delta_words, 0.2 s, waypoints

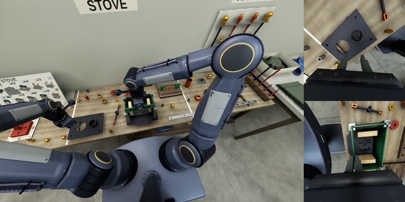R -72 520 291, 0 100 0, -20 0 98, 5. L -474 615 211, 1 100 0, 83 -1 -55, 38. Base. Camera 756, 0 85 53, 100 0 0

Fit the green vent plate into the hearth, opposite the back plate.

R down 8 near 1 tipaway 1 close 5 L right 0 B500500500
